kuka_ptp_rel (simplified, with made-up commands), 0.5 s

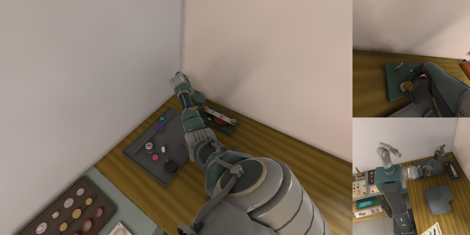R joints 35 26 23 56 -32 -97 86, 473 -596 56, 1 0 -100, -56 -83 0, 23, tips 16 27 124, 25 65 125, 6 64 125, -10 42 56, -22 42 51. Torso joints 763. Base. Head -46 48. Camera 109 -62 682, 47 -48 -75, -72 -70 0

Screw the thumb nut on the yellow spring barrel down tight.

PTP_REL {A1 -19.68, A2 4.66, A3 0.67, A4 21.37, A5 25.39, A6 18.11, A7 -38.76}
GRIP(33.6)
SET_thumb({thumb_x 0.1, thumb_y -4.9, thumb_z 0.1})
SET_index({index_x -0.3, index_y 6.1, index_z 0.2})
SET_middle({middle_x 0.0, middle_y 7.0, middle_z 0.1})
SET_ring({ring_x 0.2, ring_y -1.1, ring_z 5.5})
SET_little({little_x -0.2, little_y -1.4, little_z 4.4})
